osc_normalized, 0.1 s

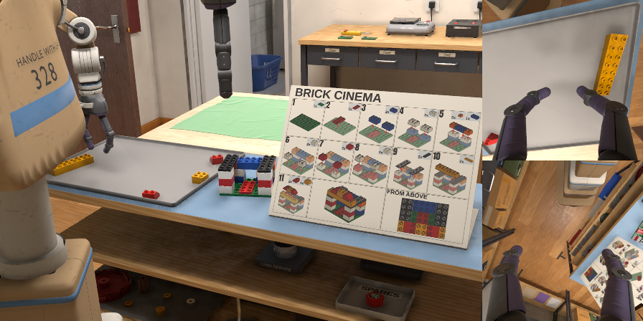R 375 -163 410, 0 0 -100, 0 100 0, 126, tips 0 -74 146, 0 74 147. L 37 547 78, 0 0 -100, -79 61 0, 42, tips 0 31 146, 0 -27 146. Base. Camera 362 -989 594, 3 93 -36, 100 -6 -5

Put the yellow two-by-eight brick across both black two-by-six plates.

[0.000, 0.000, 0.000, 0.000, 0.000, 0.000, -1.00, 0.000, 0.000, 0.000, 0.000, 0.000, 0.000, -0.119, 0.054, -0.016, -0.003, 0.000, -0.041, 0.31, 0.000, 0.000, 0.000, 0.000, 0.000, 0.000, 0.000, 0.000, 0.000]
